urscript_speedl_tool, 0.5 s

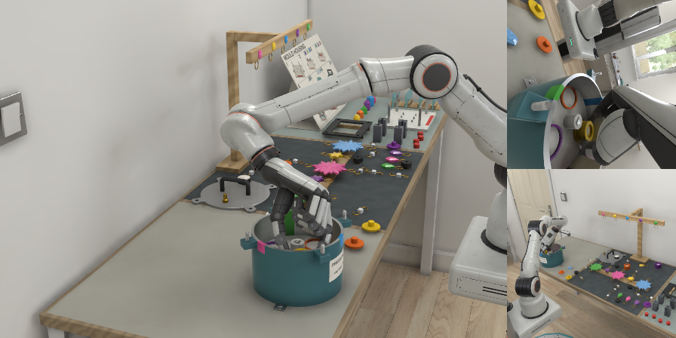R 84 686 1241, -7 83 -55, 99 0 -13, 26, tips 21 34 176, 22 98 178, 10 64 89, -14 60 79, -31 60 72. Base. Camera 790, -1 37 93, 100 3 0

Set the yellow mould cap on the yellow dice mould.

speedl(in_tool([0.000, 0.000, 0.000, 0.00, 0.00, 0.00]), a=5)
rq_move(197)
set_thumb([0.000, -0.008, 0.000])
set_index([0.000, 0.008, 0.000])
set_middle([0.000, -0.004, 0.018])
set_ring([0.000, -0.003, 0.010])
set_little([0.001, -0.004, 0.010])
set_base([0.000, 0.000, 0.000])
